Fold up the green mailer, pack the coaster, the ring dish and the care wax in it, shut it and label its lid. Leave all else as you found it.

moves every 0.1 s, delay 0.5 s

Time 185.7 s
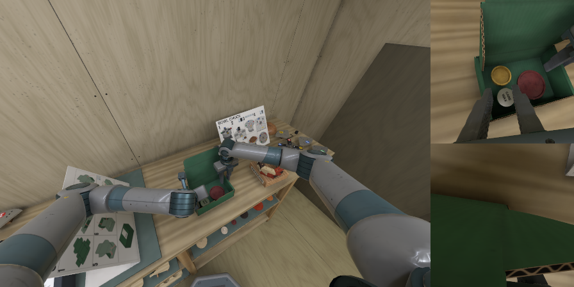C542 R515685370500600500587500549034e589601330 L480662336504584554590473535034e392611302

R521467515492500512500 L490541502492494510500e515497510
R523478525490500516500 L486547515495496507500e505501501
R523486530489500518500 L485544522e497504495
R520491531489500518500 L484532524e492501495
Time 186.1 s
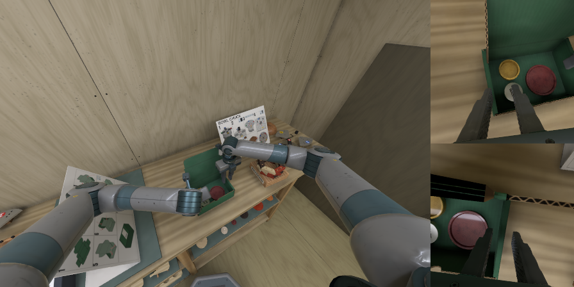C542 R518676366499600500587501550034e594598329 L478666332493588547589485542034e398613304

R516496532490500519500 L485518523
R511498526492500516500 L488508518
R505499515 L492502511
R501499505
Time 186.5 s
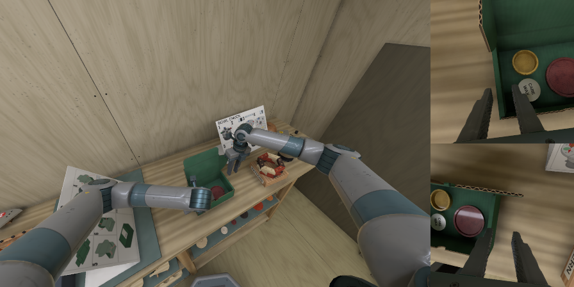C542 R525665371485598491585518549034e603592328 L474680333479590537587500549034e404613307

hold
hold
hold
L500499499
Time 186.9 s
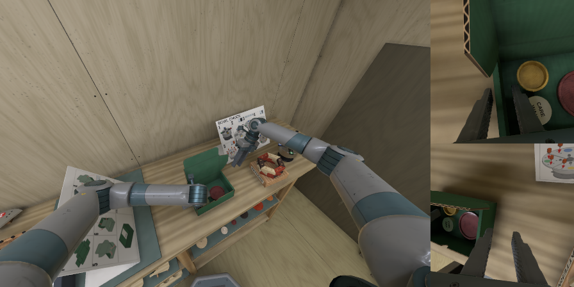C542 R531664382463591479579542545034e604593326 L470687341479591537587500550034e401613306

hold
R499499499 L499499499
R498499499
hold
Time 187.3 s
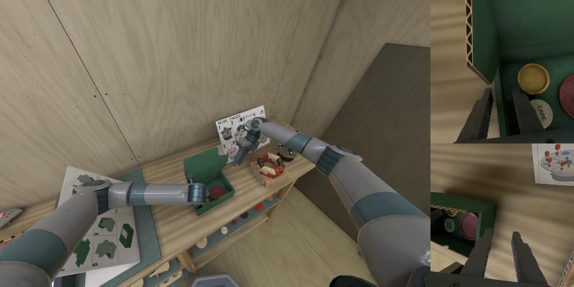C542 R531664383463591479578542545034e604594327 L469687342479591537587500550034e400613306

R499499499
hold
hold
R500499499500500500466 L500499499500500500466
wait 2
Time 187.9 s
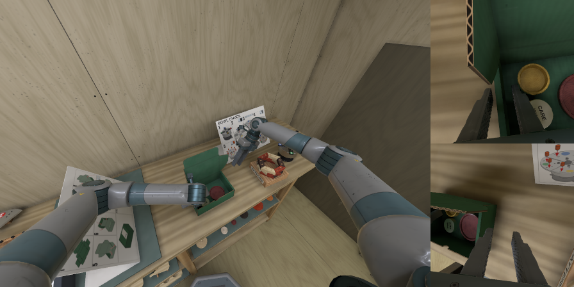C542 R531664383463591479579542545034e604594327 L469687342479591537587500550034e400613306

hold
L499499499
hold
R496499503499500501500
R489499513498501504500
